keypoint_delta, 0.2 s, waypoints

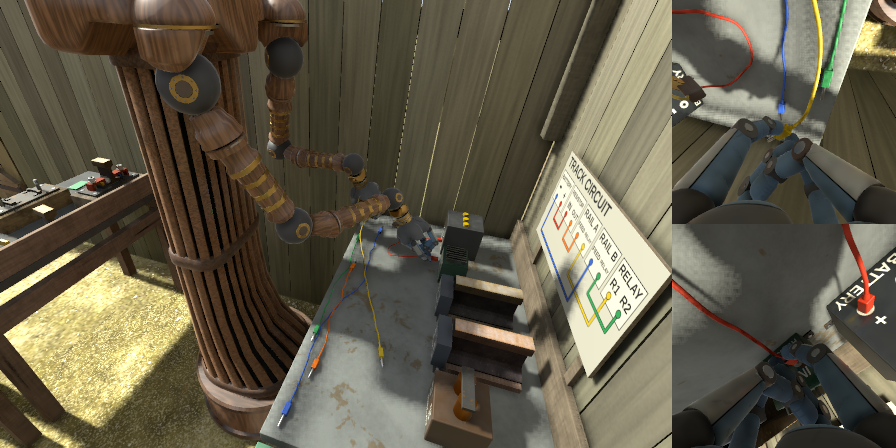R 392 803 1003, 59 79 -17, 76 -62 -22, 0, tips 0 35 115, 11 -3 178, 1 -7 140, -10 -3 178. L 188 750 1214, 37 90 21, -79 43 -44, 0, tips 0 -35 114, 14 0 179, 0 8 139, -14 1 179. Base. Camera 860, 2 55 83, 100 -4 0

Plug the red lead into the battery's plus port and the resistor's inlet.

R511499495501499501501499501t500499505i486502492m500493489r514505492 L500500500t500501505i488500494m500507487r510500495 B500500500
